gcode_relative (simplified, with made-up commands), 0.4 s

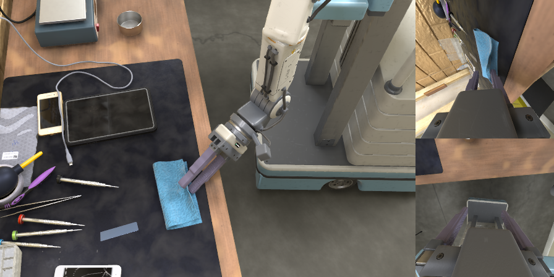R 537 60 944, 0 0 -100, 0 -100 0, 80. L 585 628 782, 67 60 -45, -48 -11 -87, 28. Camera 562 1022 1569, -2 -54 -84, -100 -1 2

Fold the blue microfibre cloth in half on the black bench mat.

T1 G91 G1 X0.0 Y0.1 Z0.0
T2 G91 G1 X-22.4 Y-5.3 Z14.2 A-1.1 B0.0 C1.1 S28.2
